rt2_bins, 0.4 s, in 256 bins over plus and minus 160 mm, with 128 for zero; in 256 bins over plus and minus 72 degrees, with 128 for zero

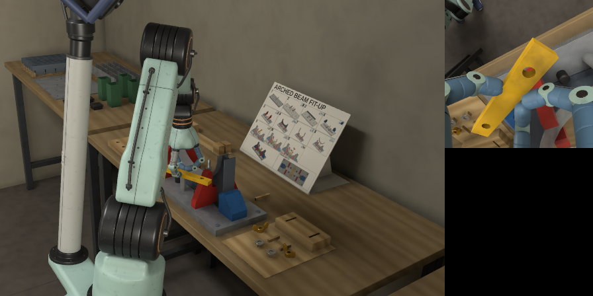R 307 359 1015, 2 -3 -100, 85 52 0, 17, tips 0 -26 133, 5 10 130, -8 10 129. Base. Camera -413 -840 1706, 53 75 -40, 82 -57 4

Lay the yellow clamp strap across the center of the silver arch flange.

0 157 193 139 126 126 168 252 128 128 128 128 129 129 127 127 128 128 128 128
